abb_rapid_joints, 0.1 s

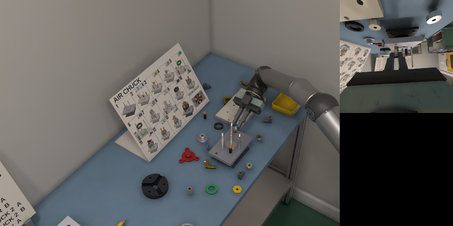R joints 5 66 -6 48 56 101 53, 675 84 88, -29 81 -50, -94 -34 -1, 12. Torso joints 494. Base. Camera -197 790 1256, 64 -31 -70, -51 -85 -9
MoveAbsJ [5.5,66.2,-6.2,48.4,55.8,100.9,53.0], vmax, fine, tool0;
g_MoveTo 12.2;
Set_torso [494.3];
Set_base [0.0,0.0,0.0];

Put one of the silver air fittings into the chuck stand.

MoveAbsJ [5.2,66.2,-6.4,48.5,55.6,100.8,53.5], vmax, fine, tool0;
g_MoveTo 6.5;
Set_base [-0.1,0.1,0.0];
